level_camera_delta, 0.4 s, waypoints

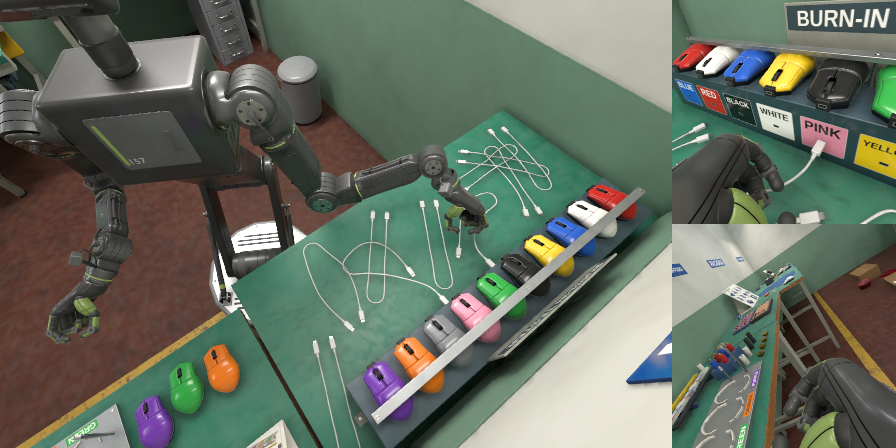R -631 748 123, 25 34 -91, -97 0 -26, 10, tips 17 29 106, 18 65 108, 7 43 74, -10 40 66, -21 40 59. L 294 790 395, -4 88 -48, -100 1 9, 10, tips 17 -29 106, 17 -65 108, 7 -43 74, -10 -40 66, -21 -39 59. Base. Camera 855, -5 87 48, 100 5 0

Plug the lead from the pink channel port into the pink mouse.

R500500500501500500500t500500500i500500500m500500500r500500500l500500500 L497541502500518500499i499499500m500500500r500500499l500500500 B500500500
